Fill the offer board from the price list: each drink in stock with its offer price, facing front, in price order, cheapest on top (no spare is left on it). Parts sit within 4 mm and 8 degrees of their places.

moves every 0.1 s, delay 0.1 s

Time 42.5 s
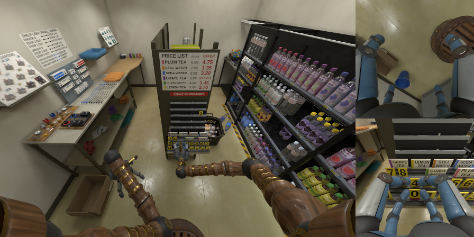C543 R506718399500532595571567477036t500473675i523500674m504529676r471496677e595644314 L411717332500600500600500500196t500610679i610500679m500390679r390500679e481669258 E500543

R502472501502500500500
R505463505
R508456509
R513454515501500500500
R516456519502500500500
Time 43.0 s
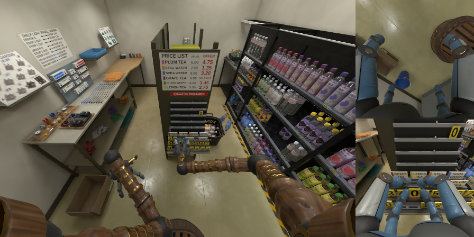C543 R509700403500530595571567479035t500474675i522500673m505528676r472495676e604635319 L411717332500600500600500500196t500610679i610500679m500390679r390500679e481669259 E500543

R519458522
R521460524
R523462527501500500500
R523465529e519477504
R524467530502500500500
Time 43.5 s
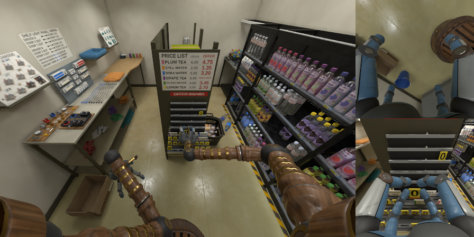C543 R519680414500529596571568480035t500474675i522500673m505528676r472495676e614623322 L411717332500600500600500500196t500610679i610500679m500390679r390500679e481669258 E500543

R525468530
R526470532
R526472534501500500500
R526474535
R527476535501500500500
